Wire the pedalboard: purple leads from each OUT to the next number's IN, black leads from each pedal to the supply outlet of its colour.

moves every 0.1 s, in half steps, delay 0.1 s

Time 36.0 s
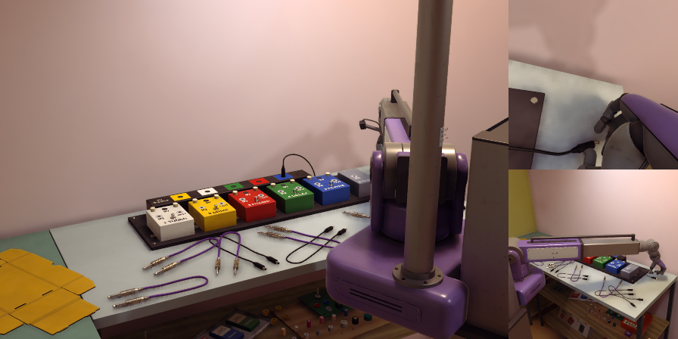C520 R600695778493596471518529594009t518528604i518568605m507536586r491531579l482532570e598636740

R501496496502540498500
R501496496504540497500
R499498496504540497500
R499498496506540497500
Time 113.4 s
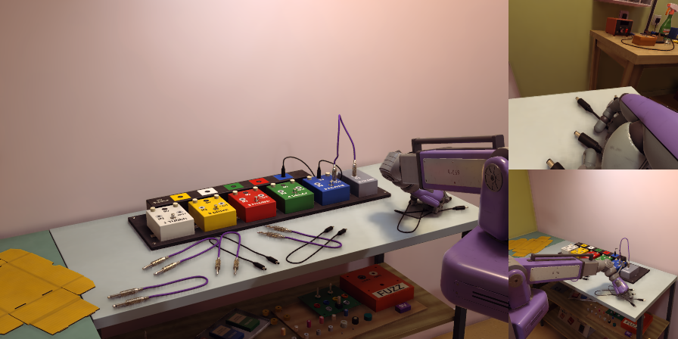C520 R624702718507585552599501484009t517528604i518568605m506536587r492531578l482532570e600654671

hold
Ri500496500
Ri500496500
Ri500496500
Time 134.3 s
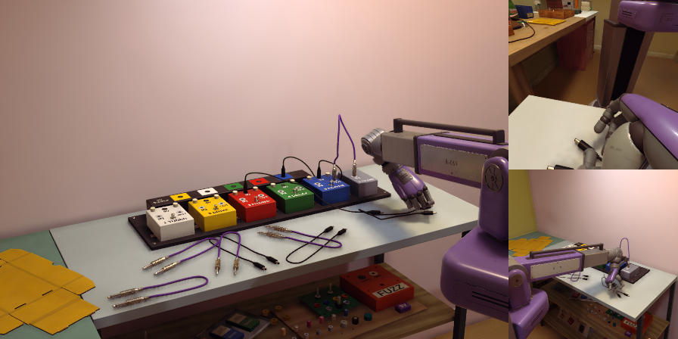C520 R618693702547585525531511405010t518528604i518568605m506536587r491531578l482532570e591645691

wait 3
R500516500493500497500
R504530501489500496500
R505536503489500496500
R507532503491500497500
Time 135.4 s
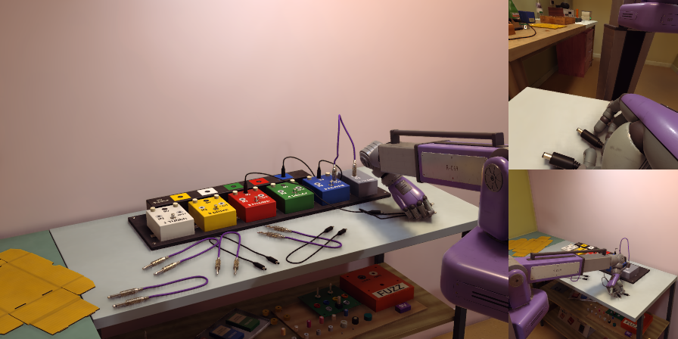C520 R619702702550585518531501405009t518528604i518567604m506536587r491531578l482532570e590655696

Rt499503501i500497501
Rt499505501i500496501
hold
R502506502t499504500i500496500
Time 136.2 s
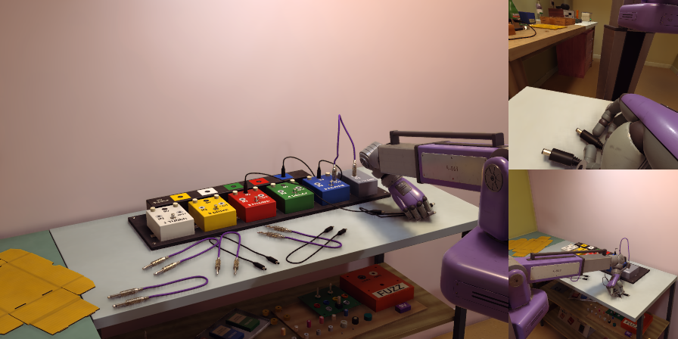C520 R619703702550585518531501405001t519532604i519559604m506536587r491531579l482532570e590655696

Rt499504500i501496499
Rt499502499i500498499r500500499
Rt499504498i501496497m500499496r500499496l501500497
Rt499505498i501495497m500498496l502499496
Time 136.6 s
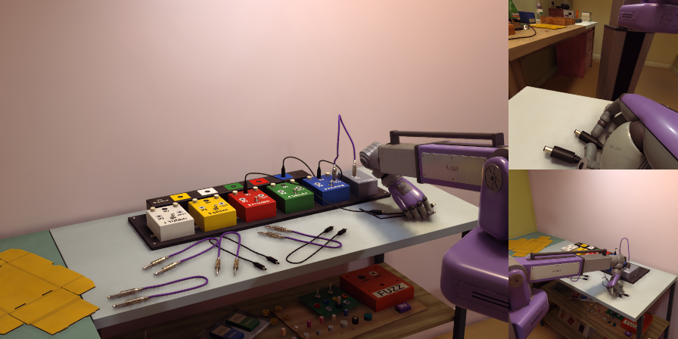C520 R619703702550585518531501405000t519534604i519557604m506536587r491531578l482532570e590655696

Rm500498496r500499496
Rm500498496r500499496l502499496
Rm500498496r500499496l501499496
Rm500499496r500499496
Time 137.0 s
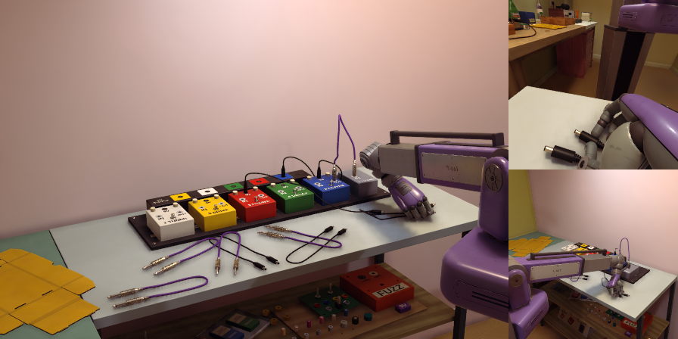C520 R619703702550585517531501405000t519536604i520557604m506534581r491530574l483531565e590655696

Rm500499496r500499496l501500497
Rt499505497i501493496m500499496r500499496
R502498500502500500500t500511494i502488493m500500497r500499496l500501498
R500490498t500516490i503483488m500500497r500499496l500500498
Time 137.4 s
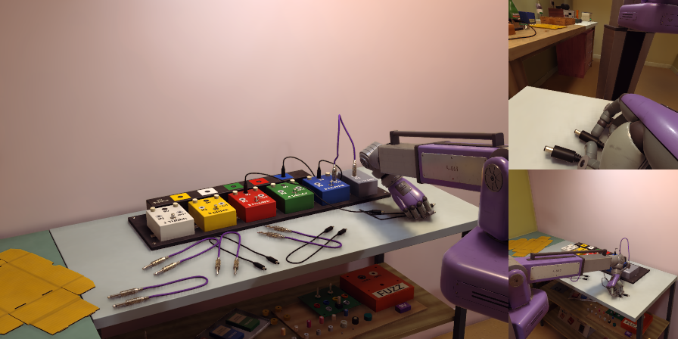C520 R619703702550585518531501405000t519536604i520558604m506533577r492529571l484531562e590655696

R500484498504500501500t500517490m500500497r500499496l500500498
R500480498504500501500t501518489i504484488m500500496r500500496l501500498
R498470498509500503500t502518488i504484488r500500496
R491462497511502506500m500500497l501500499
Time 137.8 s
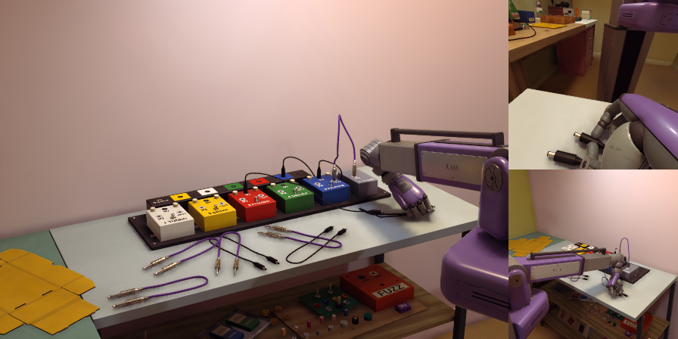C520 R619700702550585520531504405000t517536605i519556603m507533573r492529567l483531558e590651694

R477460496512506512500
R462464494513510516500r500500497
R451466497514514522500
R447470497512516524500
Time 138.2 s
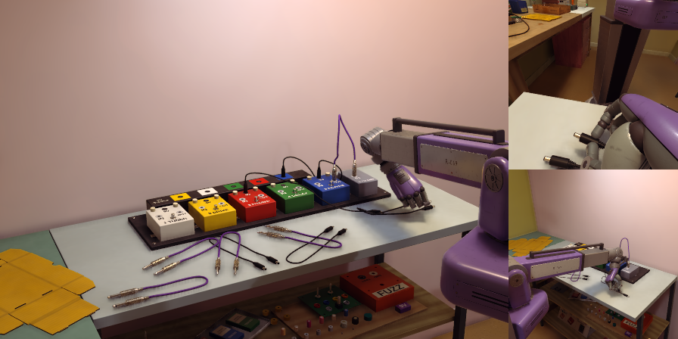C520 R613692702543587525525515404000t517537605i519556603m507533571r492528565l483531557e589641691

R445472498510518525500
R442472496511518527500
R442472496513518526500
R445472498513516526500
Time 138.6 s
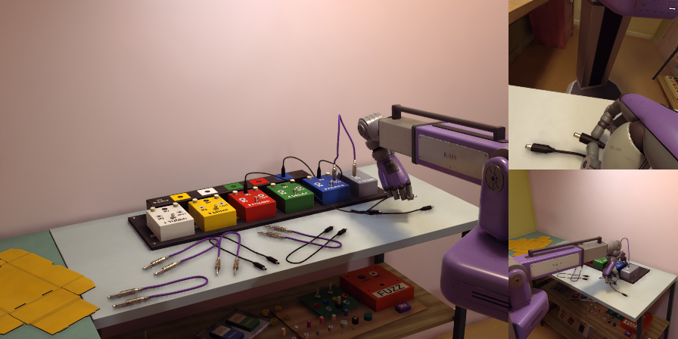C520 R603688701533590528512525404000t517537605i519556603m507533570r492528565l483531557e588634691

R445474498511516527500
R444472496511518527500
R442472496510518525500
R442472496512518524500
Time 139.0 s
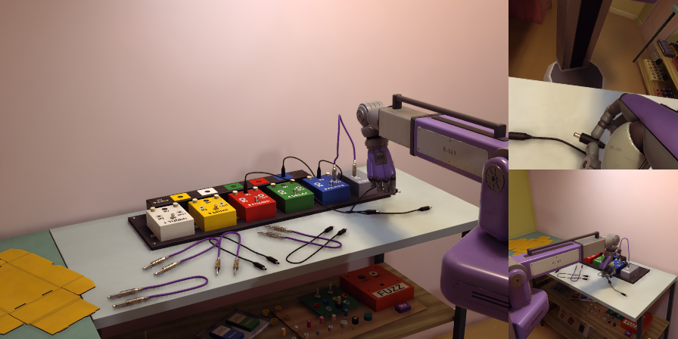C520 R591682701520593532495533406000t517537605i519556603m507533570r492528565l483531557e587626688

R444474496513516526500
R444474494513516526500
R442474494513518526500
R442476494511518527500
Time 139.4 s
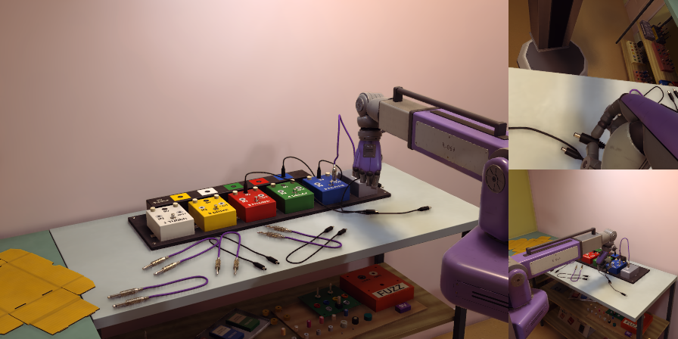C520 R577676700507592539476539411000t517537605i519556603m507533570r492528565l483531557e586618682

R444478492511516527500
R444478492513516526500
R443480490513516526500
R441484488513518526500
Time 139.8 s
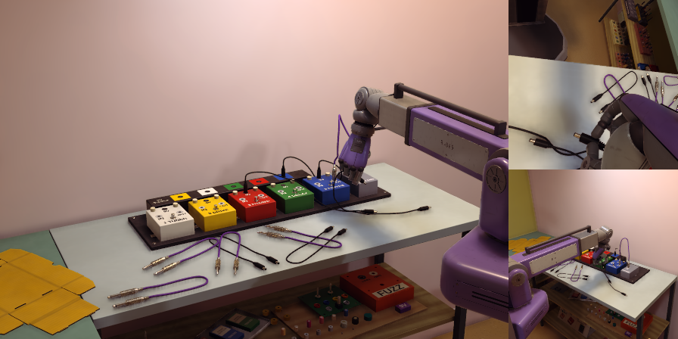C520 R565672699497589546458540419000t517537605i519556603m507533570r492528565l483531557e585615676

R441488490513518526500
R442492496513516526500
R445498508513516526500
R446504518513516526500
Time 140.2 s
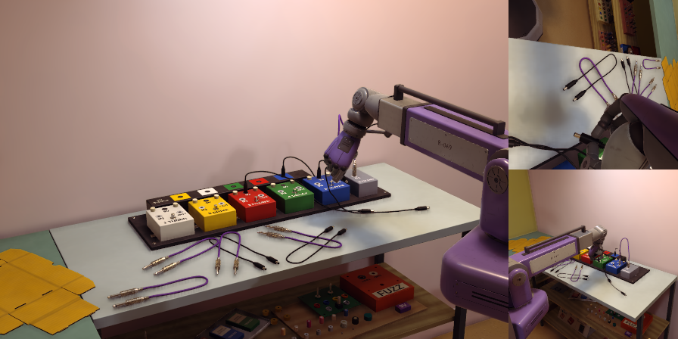C520 R552669698488583554442538428000t517537605i519556603m507533570r492528565l483531557e583616670

R448508528513518526500
R449508535513518526500
R452508539513518526500
R455510543513516526500
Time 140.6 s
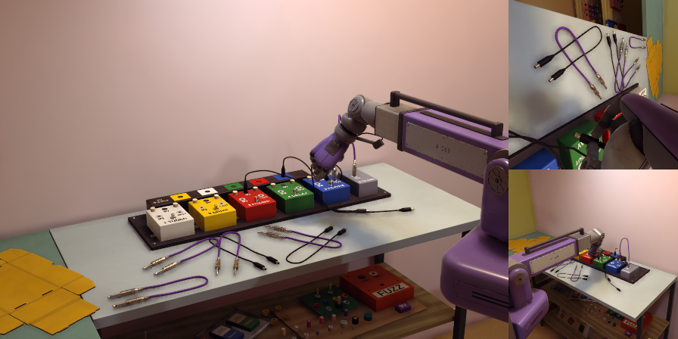C520 R543670703482577561429533438000t517537605i519556603m507533570r492528565l483531557e581620669

R457510544513516526500
R457510544513516526500
R457510544513518526500
R457510544513518526500
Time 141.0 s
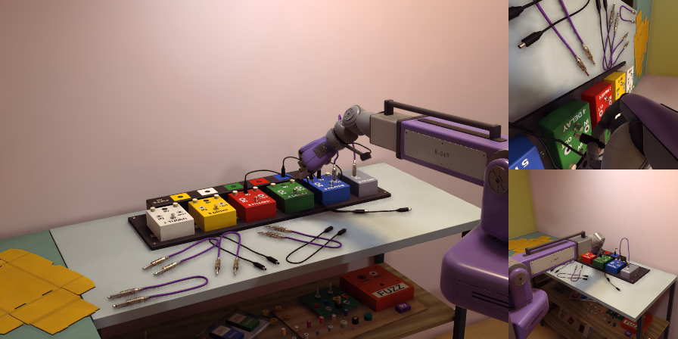C520 R533672712477568569417524449000t517537605i519556603m507533570r492528565l483531557e578627671

R457510546514518524500
R457512546514516524500
R457512546514516524500
R459510544512516524500
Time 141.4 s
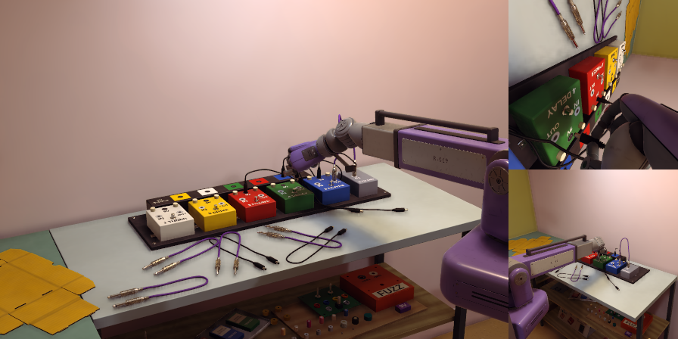C520 R523674723475557579408511463000t517537605i519556603m507533570r492528565l483531557e572637674

R464508537512514522500
R473508529509512517500
R487506517506506509500
hold
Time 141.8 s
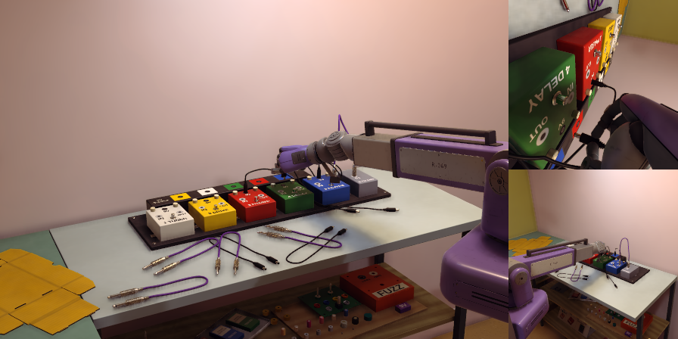C520 R516675730476548584404501472000t517537605i519556603m507533570r492528565l483531557e567643676

hold
hold
hold
hold
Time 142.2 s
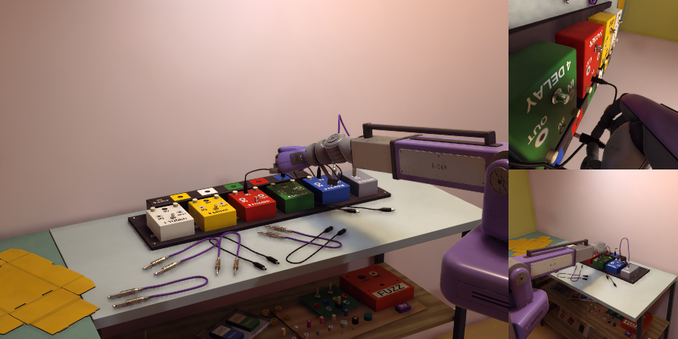C520 R516676730475547585404500472000t517537605i519556603m507533570r492528565l483531557e567644676

hold
hold
hold
R500508498497500496500
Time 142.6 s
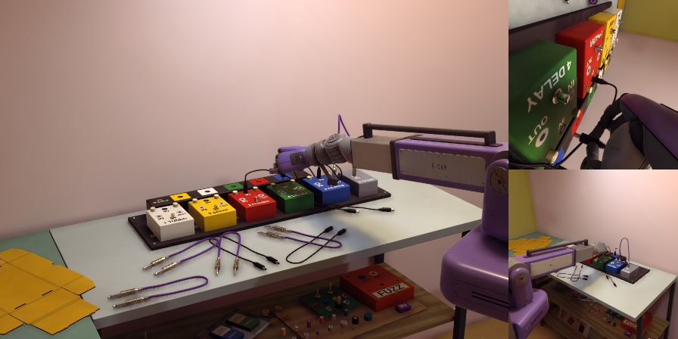C520 R516676730475547585404500472000t517537605i519556603m507533570r492528565l483531557e567644676

R500518498493498493500
R502520500
R502516500
R502514498
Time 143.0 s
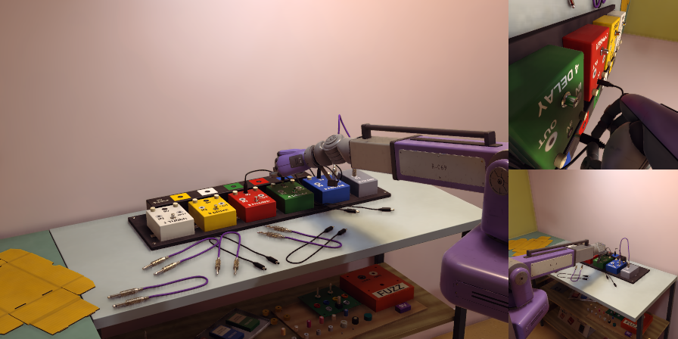C520 R516679730476551583404502471000t517537605i519556603m507533570r492528565l483531557e567645678

R502512498
R502506500
hold
hold
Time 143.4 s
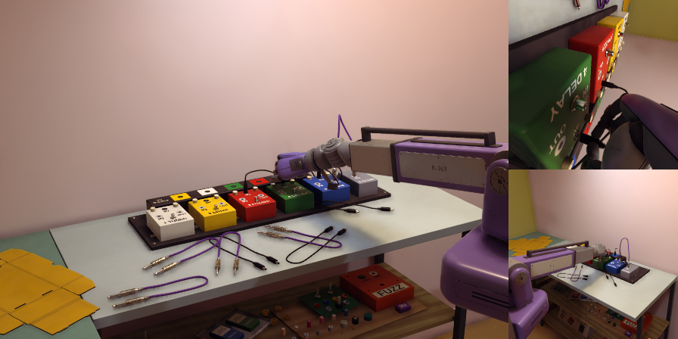C520 R516681730476551583404502471000t516537605i519556603m507533570r492528565l483531557e567646677

hold
hold
R500506500
R500512500t504521485i505481485
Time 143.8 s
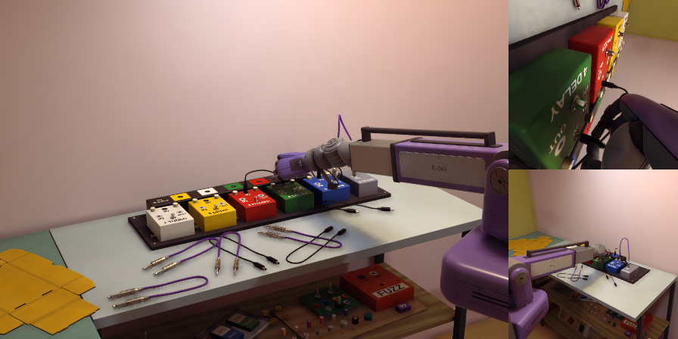C520 R516681730476551583404502471000t516537605i519556603m507533570r492528565l483531557e567647677

R500516502t505521484i505481484
R501518504
R501522506t505522484
R501522504
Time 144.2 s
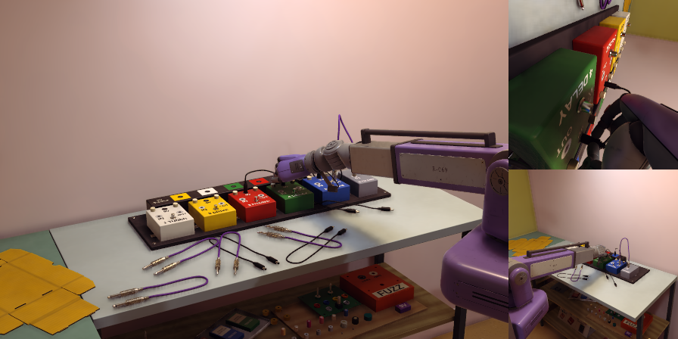C520 R516683730476551583404502471000t516537605i519556603m507533570r492528565l483531557e567648678

R499520504
R499518504
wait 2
R499506504t503512493i502489493r500500499l500501500
R499498504t501500500i500499500r500500499l500500499
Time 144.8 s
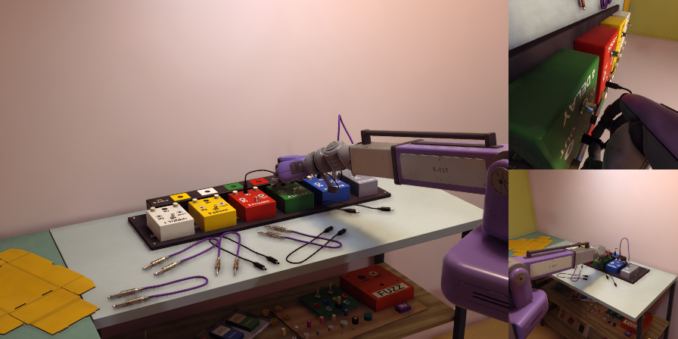C520 R516683730476551583404502471000t515537604i519556603m507533570r492528565l483531557e566649678

R499496504t500499500i500501500r499500500l500500501
Rr500500501l500500501
R499498504t499499499i500501500r500500501
Rt499499499r500500499
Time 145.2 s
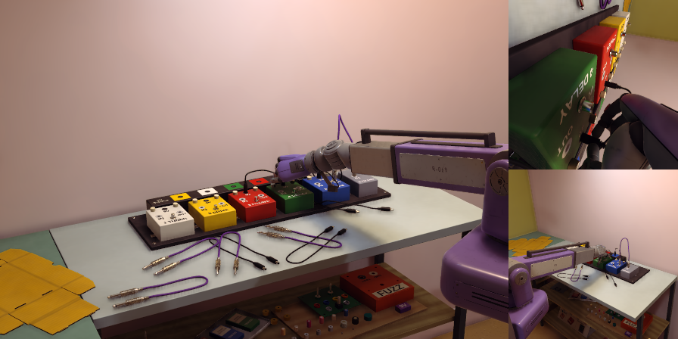C520 R516683730476551583404502471000t515536605i519558603m507533570r492528566l483531557e567648678

Rt499495499i499505501m500500501r500501500
R502496500t500491501i498510502m500501508r500501505l500499505
R507484484t500488501i497513502m500501511r500501506l500499507
R514474465500498498500t502495500i499506501m500501507r499500504l500500506
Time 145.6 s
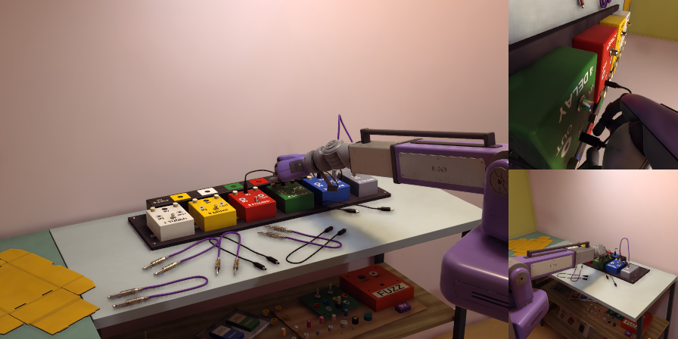C520 R516682730476551583404502471005t515529604i518564605m507533575r492529568l483530559e566648678

R524466453499496494500t502500499m500501503r499501503l500501504
R538466451498492488500t502503499i500498500m500501503r499501503l500501503
R555472458497486480500r500501503l500502505
R569478467495480472500m500501503r500501503
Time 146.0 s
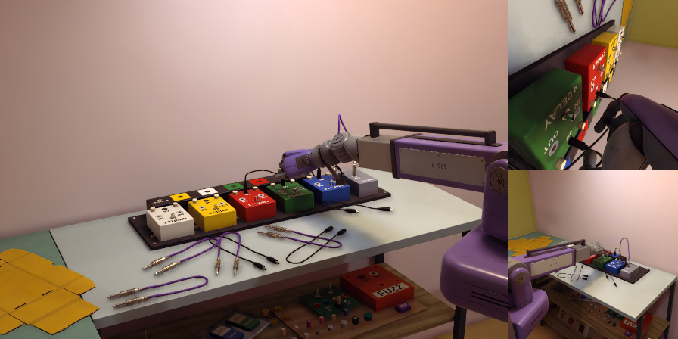C520 R523676720476554581407509466009t517527604i517568605m507534582r491530574l482531565e573639670

R574482473496476468500m500501503r500501503l500502504
R577484474496476466500m500501503r500501503
R575484475494476467500m500501503
R575484475494476465500m499501503l500500501
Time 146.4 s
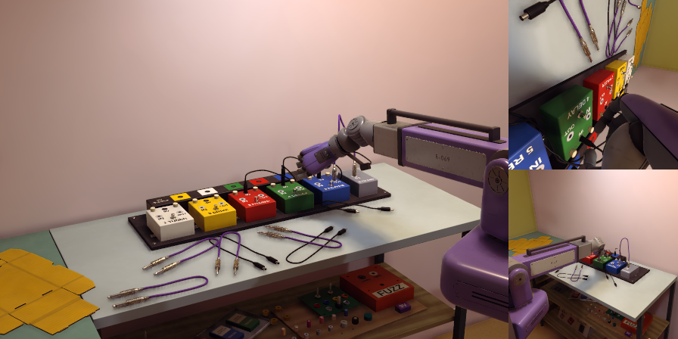C520 R538673715475561575418528450009t517527604i517568605m507535585r492532578l482533569e582629670

R574484473494476465500l500500501
R576482472494478467500m500501501
R576482472494476467500l500500501
R575484475494476467500
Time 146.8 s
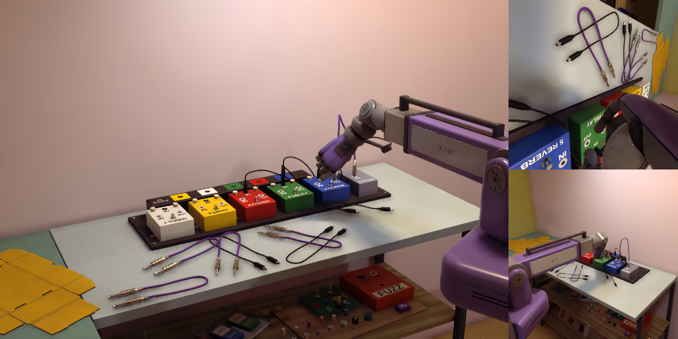C520 R551670710478568570433541439010t517527604i517568605m506536587r492532578l482533570e587623670

R573484475494476467500
R569486476494478467500
R559486479495482470500
R546490484496486478500
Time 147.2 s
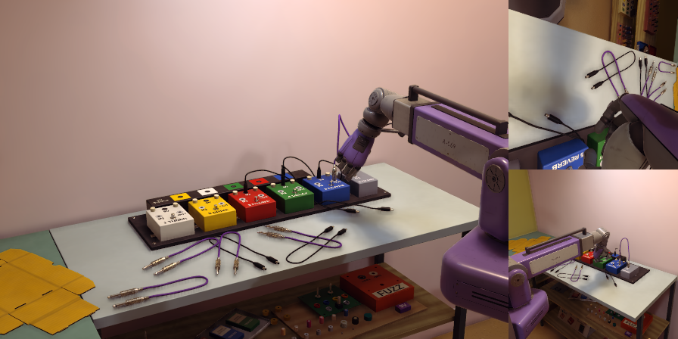C520 R567667704484575564456553427010t517527604i517568605m507536586r492532578l482532570e593615670

R527494491498492486500
hold
hold
hold
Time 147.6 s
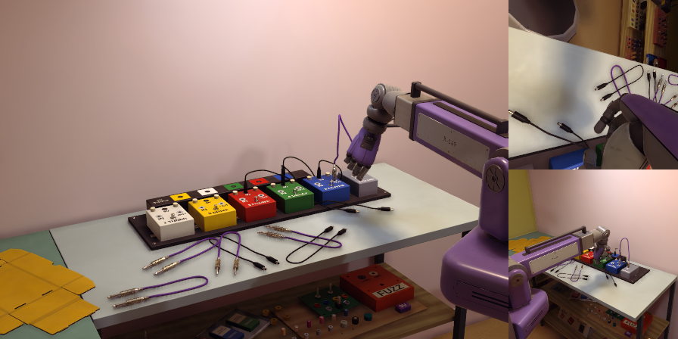C520 R570667703486577563462554425010t517527604i517568605m507536586r492532578l482532570e594613670

hold
B503502500
B512506500
B525513500
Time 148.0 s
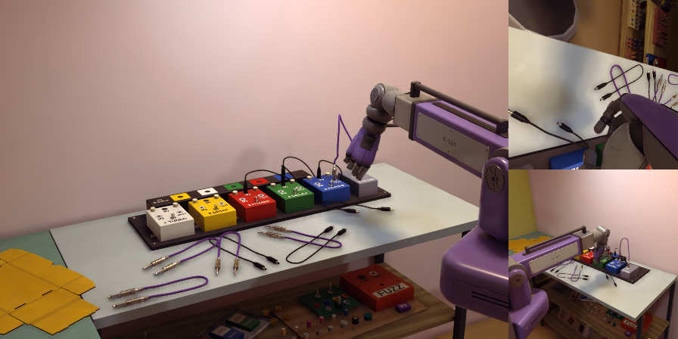C520 R569667703486577563462554425010t517527604i517568605m507536586r492532578l482532570e593613670

B537519500
B546523500
B551525500
B553527500
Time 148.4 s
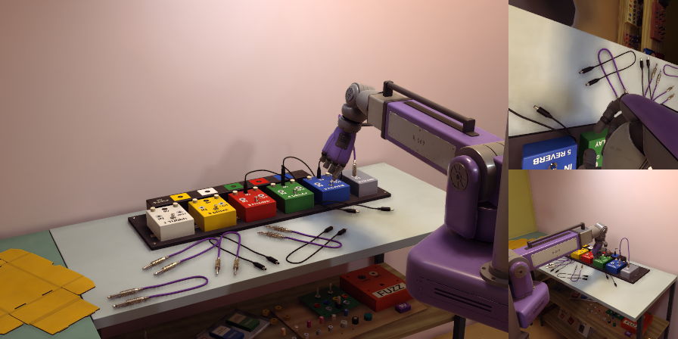C520 R551667707486577563462554425010t517527604i517568605m507536586r492532578l482532570e577613674

B550525500
R502498498 B543522500
B534517500
B522511500
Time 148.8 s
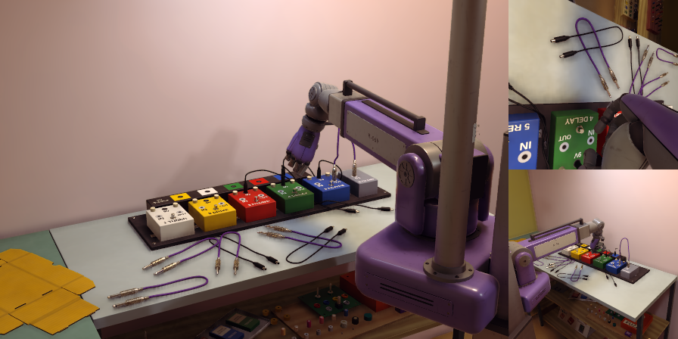C520 R526667713486577563462554425010t517527604i517568605m507536586r492532578l482532570e550613680

B510505500
hold
hold
hold
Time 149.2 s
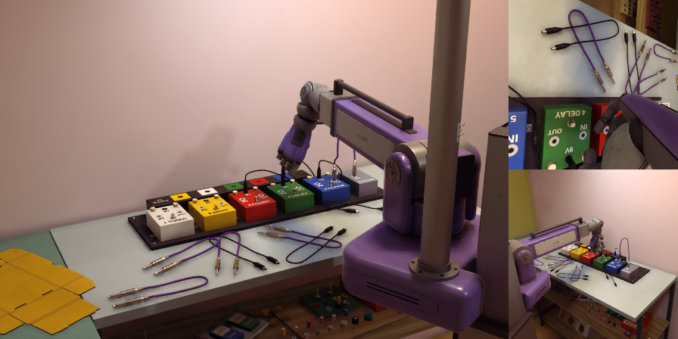C520 R524667713486577563462554425010t517527604i517568605m507536586r492532578l482532570e548613680

hold
hold
hold
R521500492495498493500
R544502484489496486500
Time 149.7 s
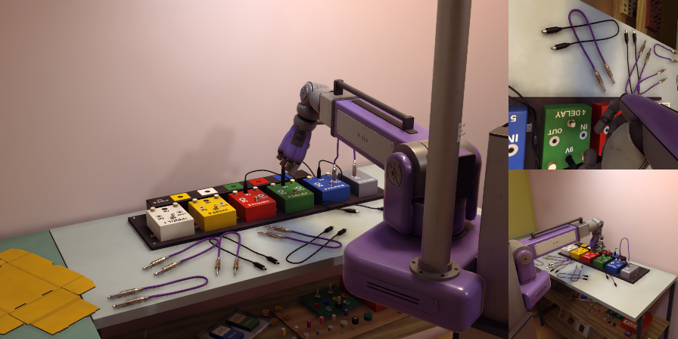C520 R524667713486577562462554425010t517527604i517568605m507536586r492532578l482532570e548613681

R567506476486494478500
R580508470481494475500
R589508466479492471500
R593508465478492469500
